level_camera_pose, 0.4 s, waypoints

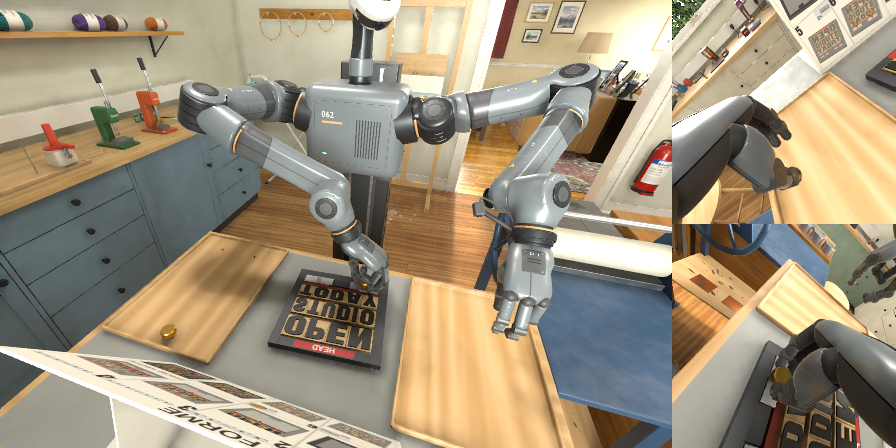R 79 494 513, -10 99 4, 94 11 -33, 19, tips 17 30 123, 25 66 124, 6 64 124, -13 42 57. L 305 425 358, 0 100 0, 31 0 95, 39, tips 16 -18 124, 26 -74 125, 6 -75 125, -13 -40 66. Base. Camera 538, 1 55 84, 100 -2 0
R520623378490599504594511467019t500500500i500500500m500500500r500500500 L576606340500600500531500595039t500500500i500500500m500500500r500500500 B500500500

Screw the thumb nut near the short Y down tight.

R520623378494599509553511416004t502513496i500494498m500495498r500501499
